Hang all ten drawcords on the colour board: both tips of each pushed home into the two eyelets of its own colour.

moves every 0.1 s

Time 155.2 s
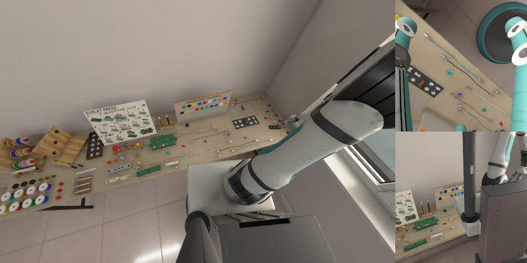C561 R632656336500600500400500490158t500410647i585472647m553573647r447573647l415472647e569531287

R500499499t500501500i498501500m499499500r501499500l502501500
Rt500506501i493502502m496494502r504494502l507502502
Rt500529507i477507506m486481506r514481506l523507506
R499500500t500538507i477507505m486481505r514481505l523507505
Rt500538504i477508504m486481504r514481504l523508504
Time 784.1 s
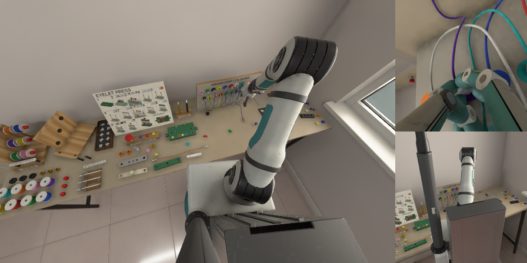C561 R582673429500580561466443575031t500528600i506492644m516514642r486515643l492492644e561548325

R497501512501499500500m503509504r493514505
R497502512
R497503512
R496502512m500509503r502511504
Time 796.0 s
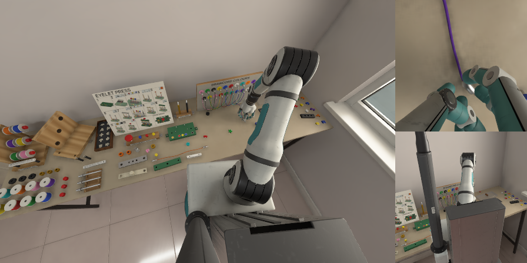C561 R584701394501600498538498408038t500528600i516495646m516522647r485522647l484495647e565558333

R500512499
R500505499
hold
R500499499
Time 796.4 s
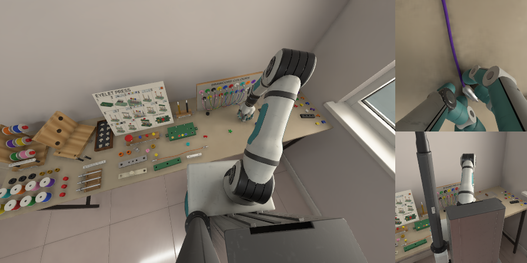C561 R584703394501600499538498408038t500528600i516495646m516522647r485522647l484495647e565560335

hold
Rm494491500r506491500
hold
Rr505493499
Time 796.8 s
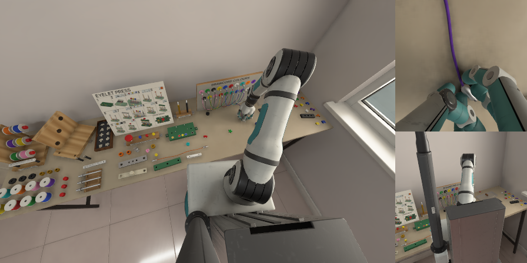C561 R584703394501600499538498408029t500528600i516495646m512516648r488515648l484495647e565560335

Rm495494499r504495498
Rm493494497r506495497
Rm491494496r508494496
Rm490495495r510495496
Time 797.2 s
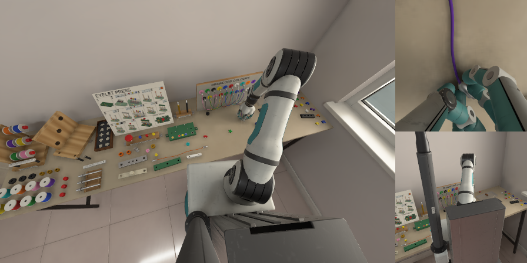C561 R584703394501600499538498408023t500528600i516495646m511511647r489511647l484495647e565560335

Rm489498495r512498496
Rm488501495r513501496
hold
hold
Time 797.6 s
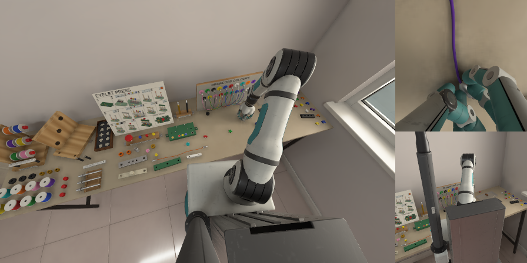C561 R584703394501600499538498408024t500528600i516495646m511512646r490512647l484495647e565560335

hold
hold
R500489497
R501478495501498499500
R502467493501492500500
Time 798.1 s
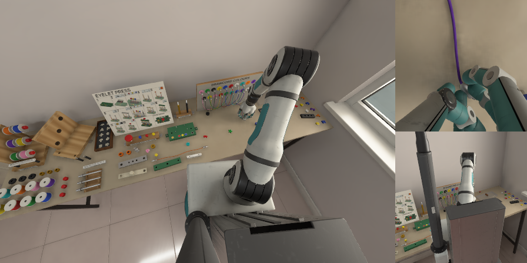C561 R584699393502600499539499408024t500528600i516495646m511512646r490512647l484495647e564557332

R503462491501486502500
R505465491501479503500
R506472492500473503500
R507475493500470503500
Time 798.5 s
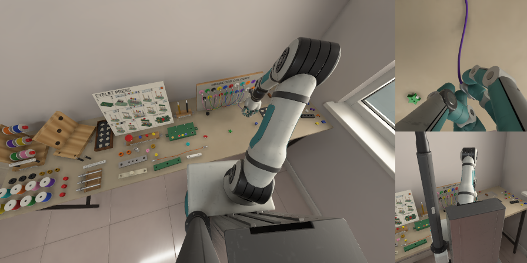C561 R586684390498600501565502424024t500528600i516495646m511512646r490512647l484495647e564548323

R508476493500470503500
R508476493500470503500
R507476494500470503500
R507476497499470503500
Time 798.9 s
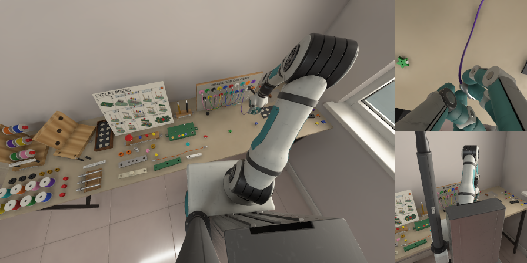C561 R589674388494600499592505461024t500528600i516495646m511512646r490512647l484495647e565543317

R507476500498470502500
R506477502498470501500
R506478505499470500500
R506478509499471500500
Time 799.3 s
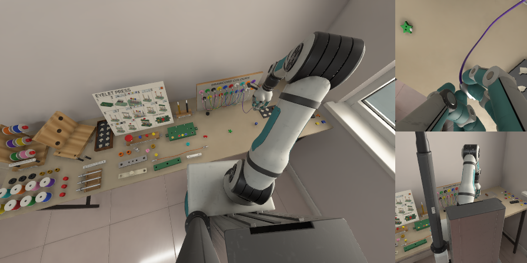C561 R592664389494600494600507505024t500528600i516495646m511512646r490512647l484495647e564542316

R506478511499471499500
R505479514500470498500
R505479516501470498500
R505479518501471498500
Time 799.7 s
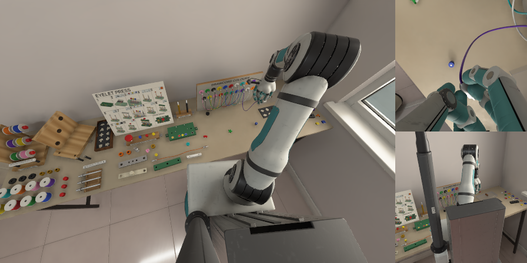C561 R595655395499600492587505548024t500528600i516495646m511512646r490512647l484495647e563543317

R505480520502471498500
R505481522502471498500
R505481523503471497500
R505481523503471498500
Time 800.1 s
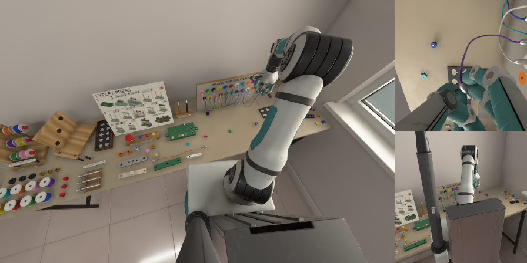C561 R597646405505600496558500581024t500528600i516495646m511512646r490512647l484495647e562544319

R505480523503471499500
R506481523504471499500
R505482524504471500500
R504483523504471501500
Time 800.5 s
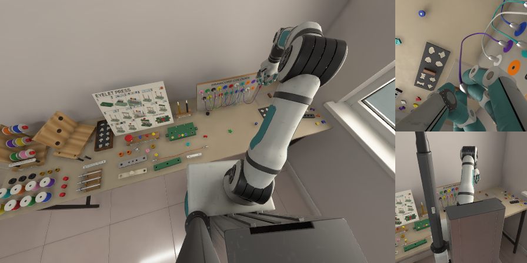C561 R599638416506600504518495598024t500528600i516495646m511512646r490512647l484495647e563546321

R504484521503472502500
R502488517503476503500
R499491514502480503500
R498494510502485503500
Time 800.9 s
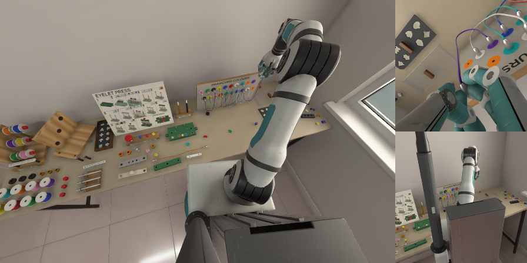C561 R600633425500600509481491598024t500528600i516495646m511512646r490512647l484495647e565550325

R497496506501490503500
R498498502501495501500
hold
R500498498500500500500
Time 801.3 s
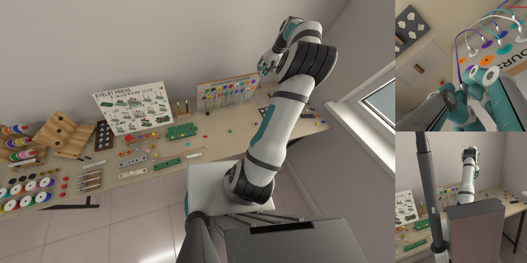C561 R599632427497599510472490595024t500528600i516495646m511512646r490512647l484495647e566551326

hold
hold
hold
hold
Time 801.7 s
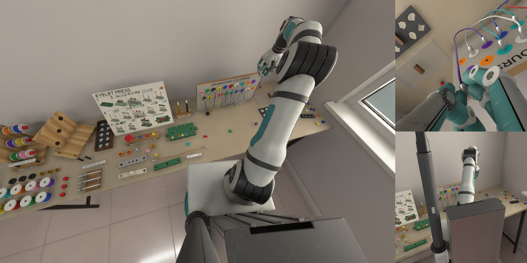C561 R599632427497599510472490595024t500528600i516495646m511512646r490512647l484495647e566551326

hold
hold
R497501509498500499500
R494504518497500499500
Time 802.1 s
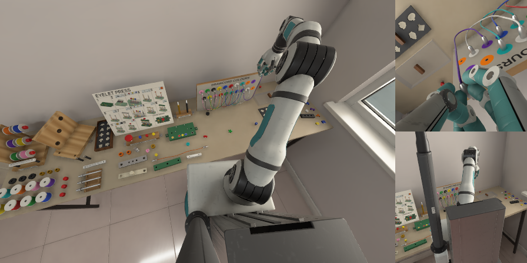C561 R598632428497600508472491596024t500528600i516495646m511512646r490512647l484495647e566553328

R493509522496501499500
R495510519496501498500
R497510510
R498509502
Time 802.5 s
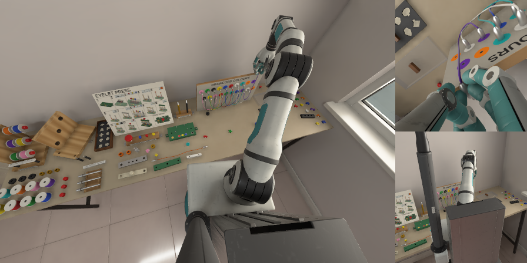C561 R596637436499600503473497596024t500528600i516495646m511512646r490512647l484495647e566564336

R500504499
R500501499
hold
hold
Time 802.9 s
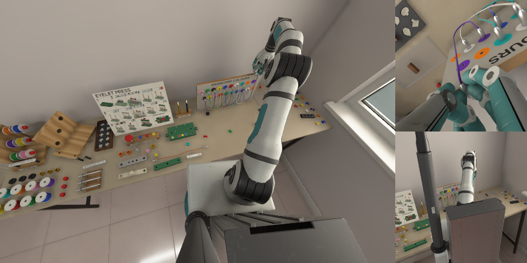C561 R596638436499600504473496596024t500528600i516495646m511512646r490512647l484495647e566564337

hold
Rm506508499r494508500
hold
Rm506508499r494508499
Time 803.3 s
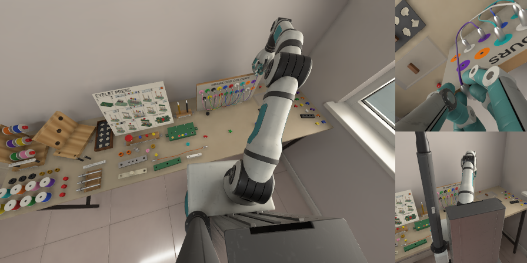C561 R596638436499600503473496596031t500528600i516495646m514516645r487516646l484495647e566564337

Rm506508500r494509500
Rm502504501r498504500
Rm499501502r500501501
hold
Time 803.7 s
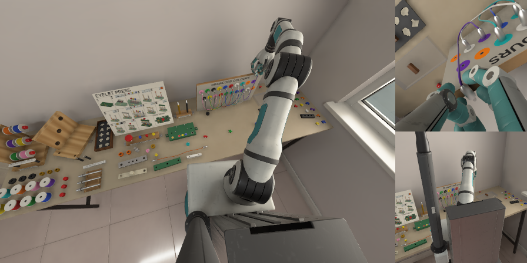C561 R596638436499600503473496596041t500528600i516495646m518523646r483523646l484495647e566564337

hold
Rr501499500
hold
hold
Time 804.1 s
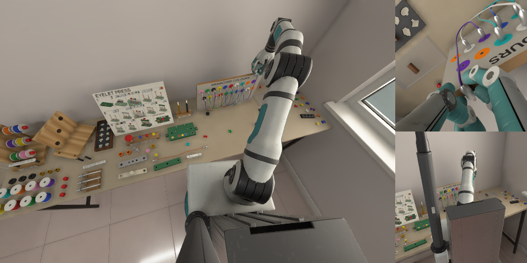C561 R596638436499600503473496596039t500528600i516495646m516522647r484521646l484495647e566564337

hold
hold
R500500498503500501500
R500500498506500502500
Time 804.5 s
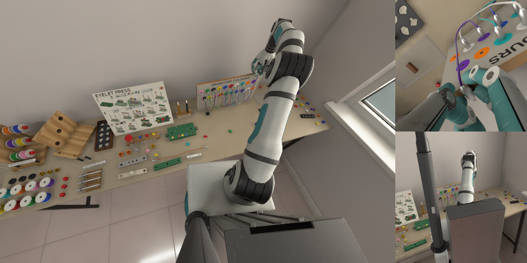C561 R596639436498600506473493596038t500528600i516495646m516522647r484521646l484495647e566563336

R500500497508501502500
R500501497510501502500
R500501497510501503500
R501501497510500503500
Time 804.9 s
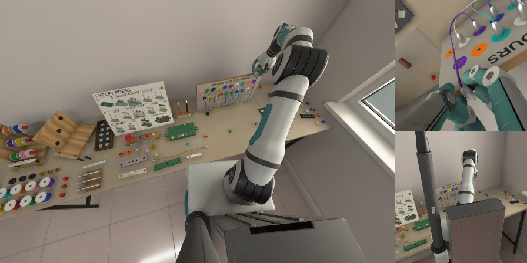C561 R596639436494598520474479594038t500528600i516495646m516522647r484521646l484495647e566555330

R501501498509500503500
R500501498507501502500
R500500499504501501500
R500499499502500500500
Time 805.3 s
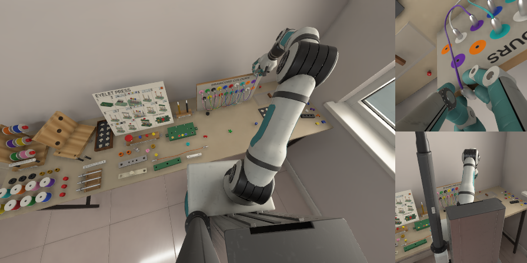C561 R596640436492595529476470592038t500528600i516495646m516522647r484521646l484495647e566551326

hold
hold
Ri491503499m496495500r504495500l510503499
Ri485505493l515505493
Ri484505492l516505491
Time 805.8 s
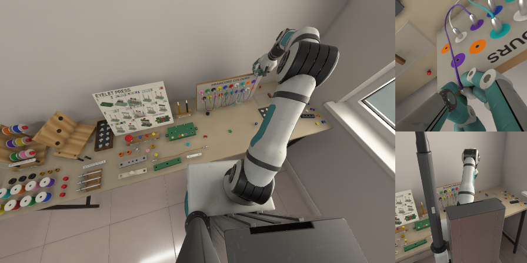C561 R596640436492595529475470592034t500528600i509497645m514519647r486518647l491497646e566551326

Ri488504493m496495500l512504492
Ri482504488m495494499r502498500l518505487
Ri482503487m494492497r503497499l519504486
Rm493492495r504496499l519503486
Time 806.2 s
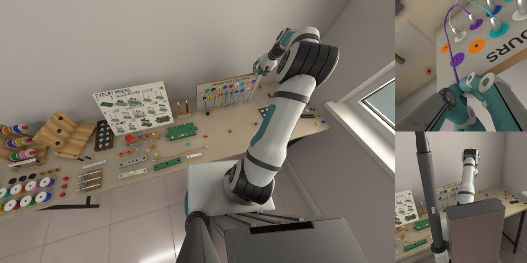C561 R596640436492595529475470592031t500528600i507500644m513516648r487517647l492500644e566551326

R500501498m493492494r506496498
Rm493495495
Rm493499495r507497497
Rm500505501r501500499
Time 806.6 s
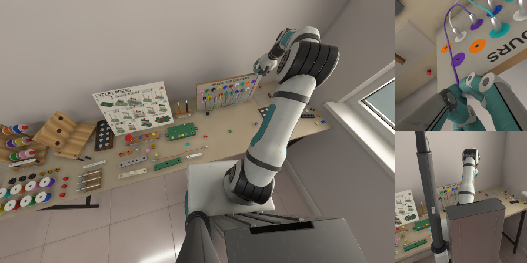C561 R596640436492595529475470592028t500528600i507501643m512513645r487516648l492500644e566551326

Rm500508503r502500498
Rm500509504r502500498
Rm498508503r503500497
R500498498m497505502r505499498
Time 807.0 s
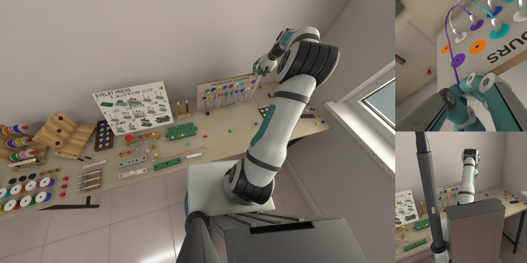C561 R596640436492595529475470592032t500528600i507501643m513519648r487517646l492501644e566551326

R501493496501500500500m496502501
R503490489503500501500
R506491477506499502500
R508498469509499502500
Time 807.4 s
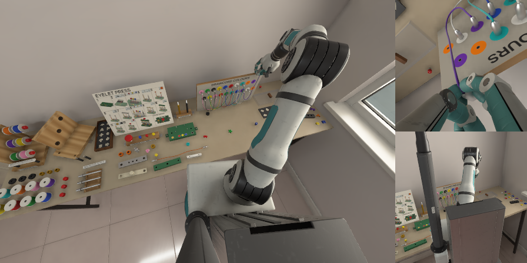C561 R597637431491594534475465590033t500528600i507501643m512521650r487517646l492501644e566546320

R508509468510499502500
R506521476507499502500
R503531490503499502500
R500535501
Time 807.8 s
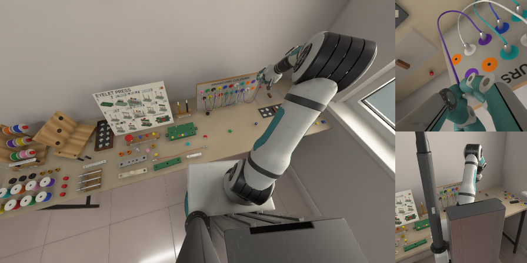C561 R600645422487589543475455586033t500528600i507501643m512521650r487517646l492501644e568542315

R499533503500500500500
R498525504
R497514507
R497506508
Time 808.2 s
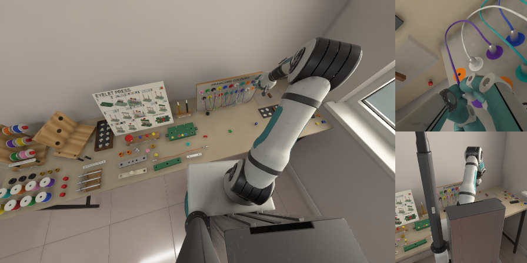C561 R599657425487589543476455586033t500528600i507501643m512521650r487517646l492501644e570547320

hold
R499499501
R500498500501500500500
hold
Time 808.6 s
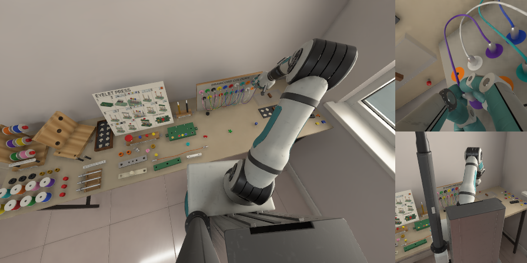C561 R599658426487589543476455586033t500528600i507501643m512521650r487517646l492501644e570548321

hold
hold
hold
hold
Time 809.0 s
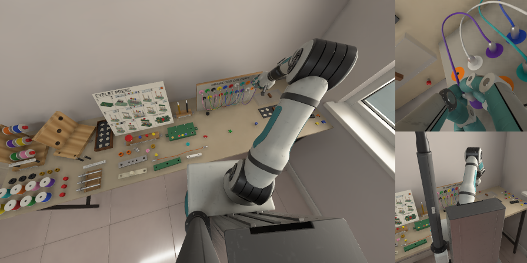C561 R599658426487589544476455586033t500528600i507501643m512521650r487517646l492501644e570548321

hold
hold
hold
hold
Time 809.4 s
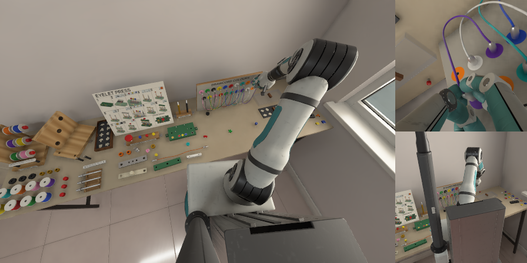C561 R599658426487589544476455586033t500528600i507501643m512521650r487517646l492501644e570548321

hold
R499499500500500499500
R498500502
R497500503
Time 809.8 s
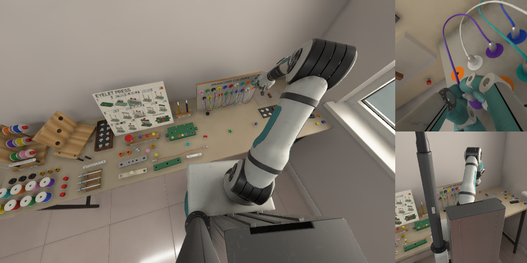C561 R599658427488589543475455586033t500528600i507501643m512521650r487517646l492501644e569548321

R498499503
R499498503
R499499502
R499500501
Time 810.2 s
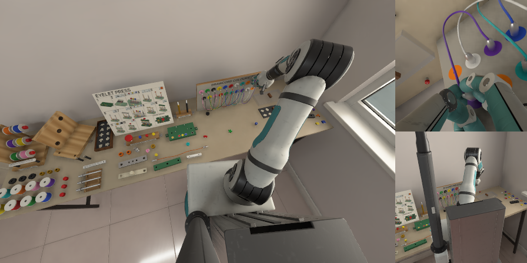C561 R598658428488589544475455586033t500528600i507501643m512521650r487517646l492501644e569549322

R499499502
R499497503502500501500
R499496505504500501500
R499496505505500501500
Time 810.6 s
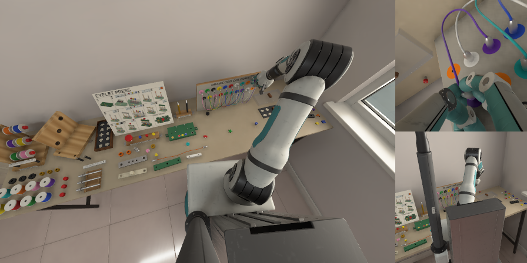C561 R598657430487588546476453585032t500528600i507499643m513520650r487516646l493499644e569549322

R499497505505500501500r501501502
R498498505505500501500i483505488l518506487
R498499504505500501500r502501503
Rm498500499l517507487
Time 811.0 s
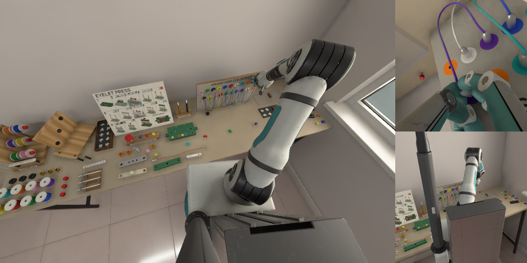C561 R597657431485585551476447581033t500528600i507497644m512521650r487517648l493497644e570548322

Ri484506488m498498499r504500499
R499498503501500500500r505499496
hold
R498499503
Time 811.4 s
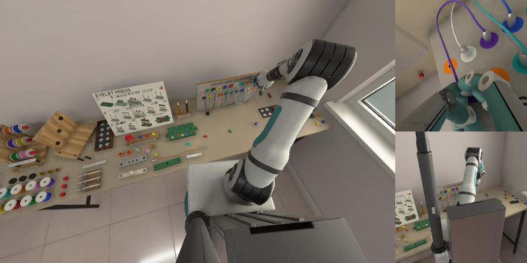C561 R598657431485584552477446581033t500528600i507498643m513521649r488517647l493498644e570548322

Rm507504499r497504501
Rm509505499r494507501
Rm510505499r492510502
Rm504503498r496505501
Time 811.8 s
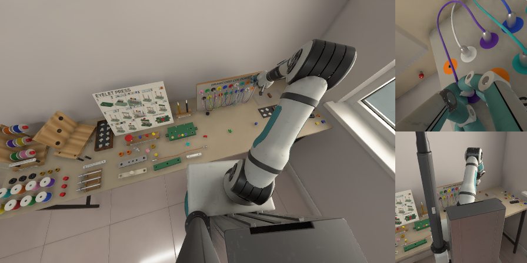C561 R598657431485584552477446581040t500528600i507498643m519522648r484522648l493498644e570548322

Rm499502497r500501501
Rm494501497r503498501
hold
Rm496500503r503498499
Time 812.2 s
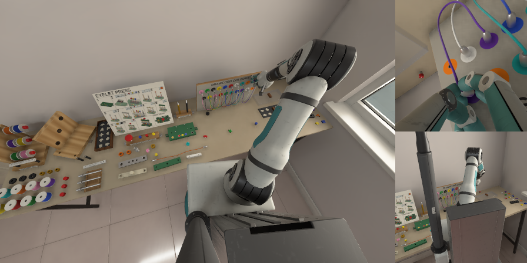C561 R597657431485584552476446581038t500528600i507498643m516521644r485522649l493498643e570548322

Rm494496502r501499499
Rm493494501
Rm496497501
Rm502501501
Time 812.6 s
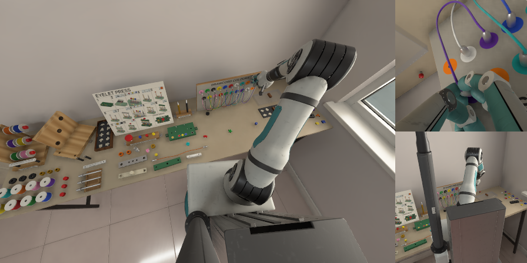C561 R597657431485584552477446581034t500528600i507498643m512519647r486521648l492498644e570548322

Rm506504500
hold
Rm502502499
R498498504
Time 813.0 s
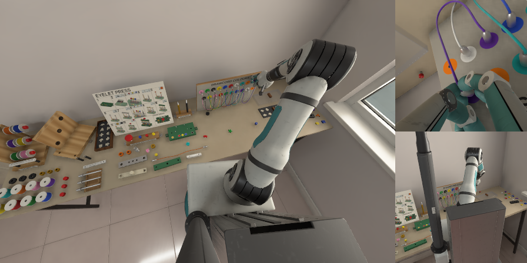C561 R597657431485584552477446581037t500528600i507498643m516521647r486521648l493498643e570548322

R497498506m498501500
R497498508
R496498509m497503501
R496498511m498505501r499502500
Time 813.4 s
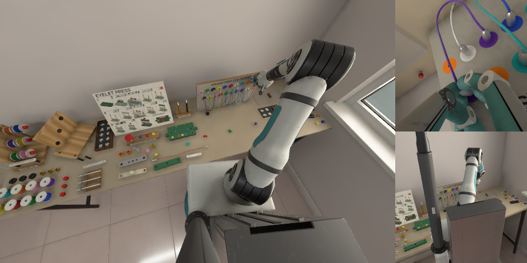C561 R597657432485584552476446581034t500528600i507496643m515519646r486519647l492497644e570549323

R496499511
R496500512m501504501
R496501512m501508501r499507502
R496501512m501512502r499510503
